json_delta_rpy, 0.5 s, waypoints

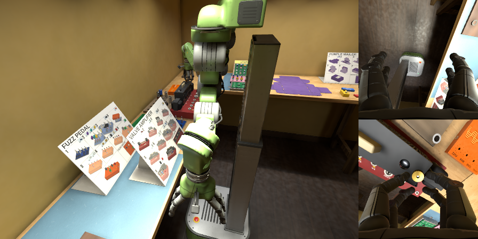R 370 -592 187, -3 -2 -100, 60 -80 0, 32, tips 18 -24 146, 18 24 146, -18 16 145, -18 -15 145. L 45 573 204, 0 0 -100, 99 12 0, 126, tips 18 74 147, 18 -74 147, -18 -74 147, -18 74 147. Base. Camera -24 904 722, 27 -81 -51, -96 -29 -4

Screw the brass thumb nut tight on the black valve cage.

{"right": {"position": {"x": 17.9, "y": -7.7, "z": 0.2}, "rotation": {"roll": 0.1, "pitch": -0.3, "yaw": 65.4}, "thumb": {"thumb_x": 0.0, "thumb_y": 0.2, "thumb_z": 0.0}, "index": {"index_x": 0.0, "index_y": 1.1, "index_z": 0.0}, "middle": {"middle_x": 0.0, "middle_y": 6.8, "middle_z": 1.9}, "ring": {"ring_x": 0.0, "ring_y": -8.0, "ring_z": 1.6}}, "left": {"position": {"x": -0.2, "y": 0.0, "z": 0.0}}}
